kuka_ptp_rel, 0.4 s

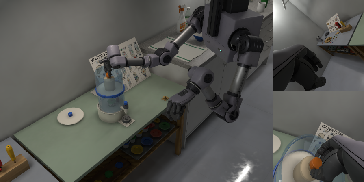R joints 50 -9 53 -44 -102 83, 642 -289 332, -1 1 -100, 6 -100 -1, 29, tips 16 24 124, 22 69 126, 5 67 126, -12 43 56, -28 40 51. L joints 17 15 133 0 -98 0, 494 360 437, 25 26 -93, -97 -1 -26, 24, tips 15 -27 124, 22 -67 126, 5 -66 125, -11 -40 66, -27 -38 59. Torso joints 561. Base. Camera 945 1213 1245, -25 -78 -57, -95 33 -3

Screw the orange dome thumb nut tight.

R: PTP_REL {A1 -10.77, A2 3.64, A3 24.03, A4 18.17, A5 12.69, A6 -46.73}
R: GRIP(34.5)
R: SET_thumb({thumb_x 0.0, thumb_y -1.2, thumb_z 0.1})
R: SET_index({index_x 0.1, index_y 1.5, index_z 0.0})
R: SET_middle({middle_x 0.0, middle_y 2.8, middle_z 0.0})
R: SET_ring({ring_x -0.1, ring_y -2.0, ring_z 5.6})
R: SET_little({little_x 0.3, little_y -1.6, little_z 4.6})
L: GRIP(24.5)
